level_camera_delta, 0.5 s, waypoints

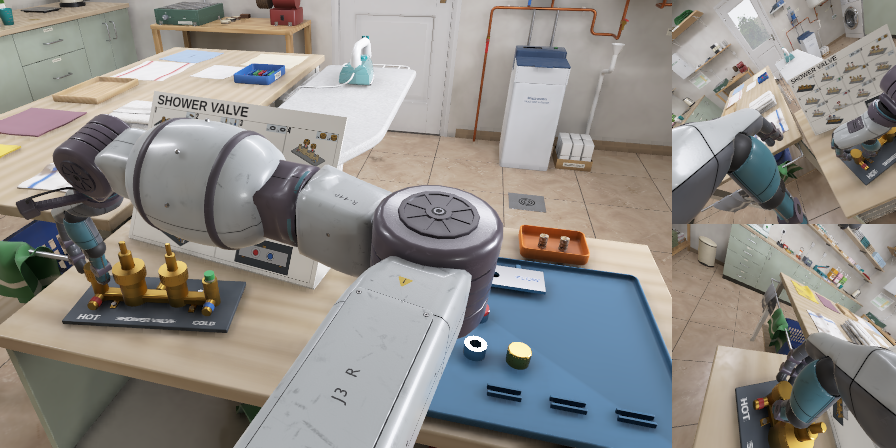R -397 473 664, 1 100 1, -70 0 72, 30, tips 21 33 153, 34 83 155, 9 83 155. L -562 233 647, 0 100 0, -22 0 -98, 119, tips 21 14 152, 30 -130 154, 6 -130 154. Camera 547, 0 51 86, 100 1 0

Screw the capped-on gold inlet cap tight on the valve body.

R500500499499500501492t500505500i500495500m500495500 L499500499
